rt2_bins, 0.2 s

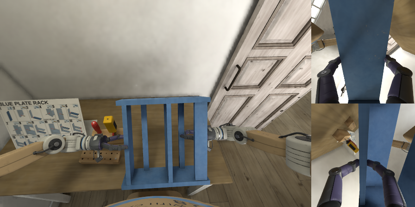R 373 -139 200, -2 100 0, -71 -1 70, 11, tips 0 -14 145, 0 13 145. L 339 113 227, 2 -100 -1, 72 2 -70, 103, tips 0 59 147, 0 -60 147. Base. Camera 96 -3 743, 66 -2 -75, -4 -100 0

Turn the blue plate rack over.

0 131 128 124 126 180 128 255 128 128 128 128 128 128 139 128 130 126 180 128 78 128 128 128 128 128 128 128 128 128
